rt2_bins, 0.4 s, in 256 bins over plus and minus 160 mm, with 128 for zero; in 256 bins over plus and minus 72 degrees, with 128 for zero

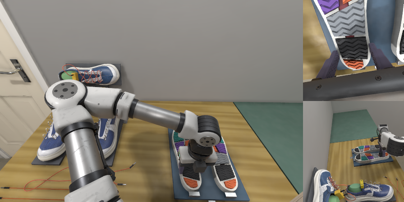R 405 -263 857, 0 0 -100, -37 -93 0, 65. Base. Camera 249 -35 1366, 72 -32 -62, -40 -91 0

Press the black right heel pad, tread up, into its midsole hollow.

0 127 130 169 128 128 128 104 128 128 128
